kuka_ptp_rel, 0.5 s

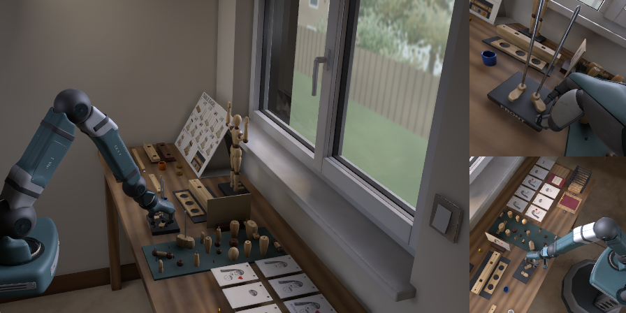R joints -32 29 124 -11 30, 477 300 39, -10 29 -95, 99 15 -6, 16, tips 15 25 124, 15 69 126, 6 44 74. Torso joints 560. Base. Camera 342 -1376 1004, 21 90 -39, 98 -21 4

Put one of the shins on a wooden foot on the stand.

PTP_REL {A1 -2.08, A2 -1.53, A3 3.09, A4 -1.73, A5 -0.07}
GRIP(16.3)
